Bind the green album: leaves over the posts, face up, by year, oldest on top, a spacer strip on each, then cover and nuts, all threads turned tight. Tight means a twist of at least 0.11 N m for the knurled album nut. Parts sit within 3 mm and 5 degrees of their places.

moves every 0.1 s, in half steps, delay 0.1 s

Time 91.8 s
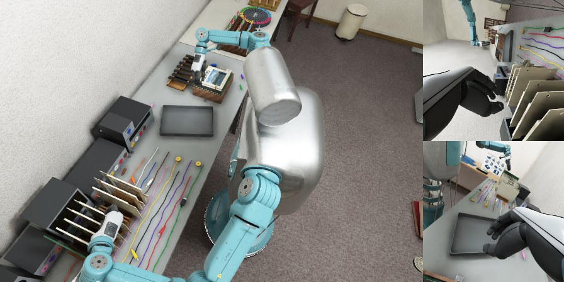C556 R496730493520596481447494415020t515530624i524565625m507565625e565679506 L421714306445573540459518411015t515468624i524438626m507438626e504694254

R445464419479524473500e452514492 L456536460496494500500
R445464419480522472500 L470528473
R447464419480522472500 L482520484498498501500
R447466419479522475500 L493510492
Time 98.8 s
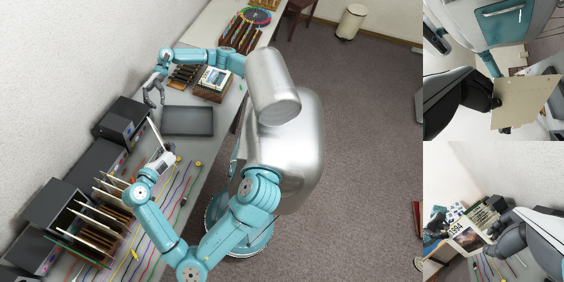C556 R454698424541536416409517463021t515529624i524565625m507565625e526689491 L467698370481543588414536464000t515460624i523446625m507444625e497713274

L522508529505508502500
L511504512503504501500
hold
hold
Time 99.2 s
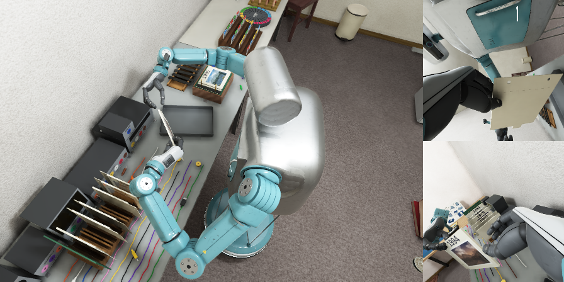C556 R454698424541536416409517463021t515529624i524565625m507565625e526689491 L473700377487539591411536472000t515460624i523446625m507444625e496717279

hold
hold
R504504491499500498500
R510508481499500494500
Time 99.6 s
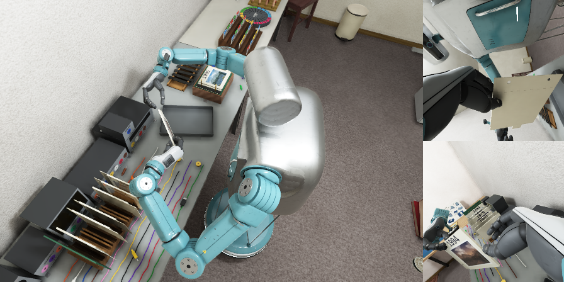C556 R454698424541536416409517463021t515529624i524565625m507565625e526689491 L473700377487539591411536472000t515460624i523446625m507444625e496717279

R516514466497500490500e503502501
R518518458496500488500 L500500500
R521516459495500491500
R518514463 Lm499511495
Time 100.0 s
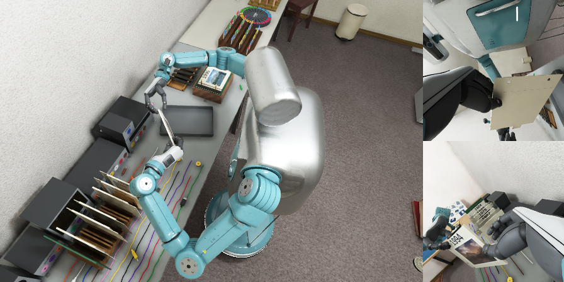C556 R457701418543532416410522463021t515529624i524565625m507565625e526690490 L473700377487539591411536472000t515460624i523446625m507444625e496717279

R513512473
R508506482
hold
R502502499
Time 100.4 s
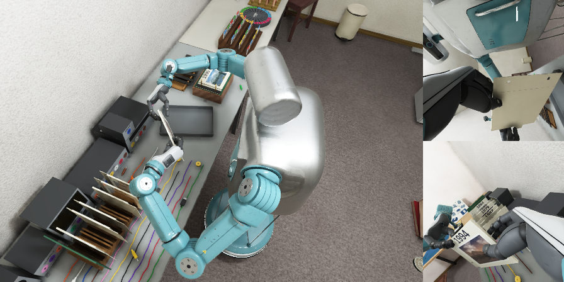C556 R460703411543530415410523462021t515529624i524565625m507565625e527692490 L473700377487539591411536472000t515461624i523446625m507445626e496717279

hold
Rt500504500i500495500m500495500
hold
Rt500504500i500495500m500495500
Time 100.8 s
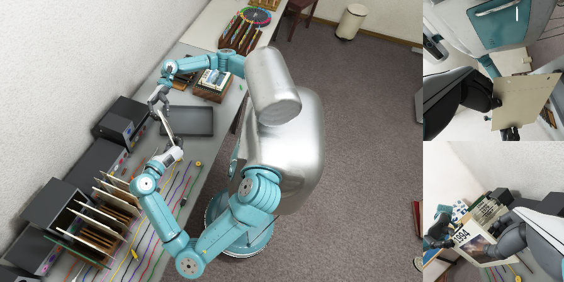C556 R460703411543530415410523462020t515529624i524564625m507564625e527692490 L473700377487539591411536472000t515461624i523446625m507445626e496717279

Rt500504500i500495500m500495500 Lt501483493i499507497
Rt500504500i500495500m500495500
Rt500504500i500495500m500495500
Rt500504500i500494500m500495500
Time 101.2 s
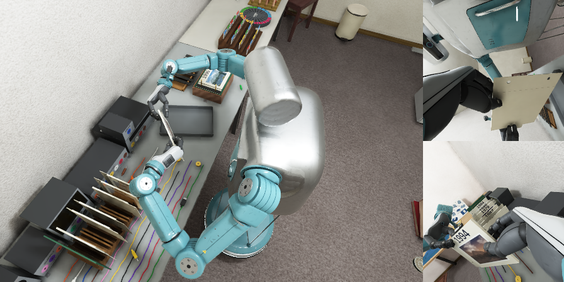C556 R460703411543530415410523462008t515534624i524558626m507558625e527692490 L473700377487539591411536472000t515461624i524446625m507445626e496717279

Rt500504500i500494500m500495500
Rt500502499i500498499m500499499
Rt501509497i499497498m499497498
Rt502516494i498495497m499495496
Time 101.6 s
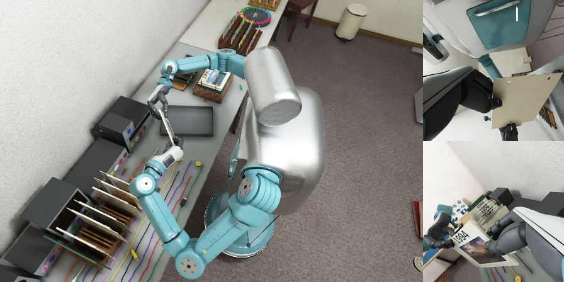C556 R460703411543530415410523462002t515536625i524553626m507554626e527692490 L473700377487539591411536472000t515461624i524446625m507445626e496717279

Rt502517494i498493497m499493497
Ri498491496m499492496
Ri498491497
Li499506498m499510494
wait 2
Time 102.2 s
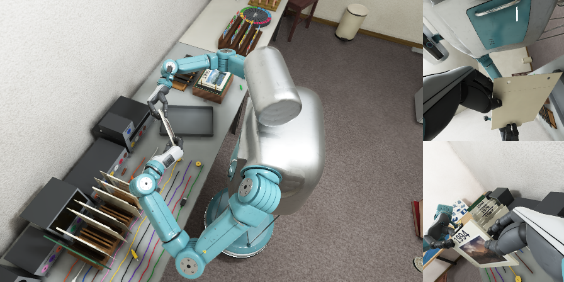C556 R460703411543530415410523462000t515538624i524554626m506553625e527692490 L473700377487539591411536472000t515461624i524446625m507445625e496717279

Lt500491497i499503499m499505497
Lt499500500i499500500m499500500
Lt500501500i500499500m500499500
Lt500502500i500498500m500499500
Lt500502500i500498500m500498500
Lt500502500i500497500m500497500
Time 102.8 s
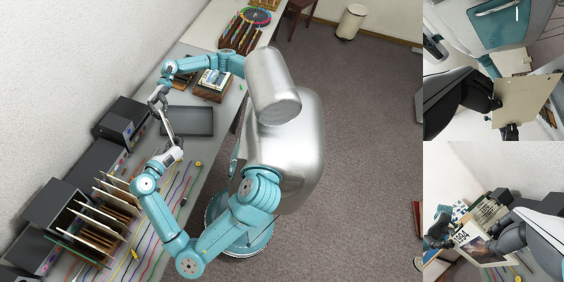C556 R460703411543530415410523462000t515538624i524553626m506553625e527692490 L473700377487539591411536472005t515463625i524444625m507443626e496717279

Lt500507500i500492500m500492500
Rt501516494m500494497 Lm500493500
hold
Lm499499500
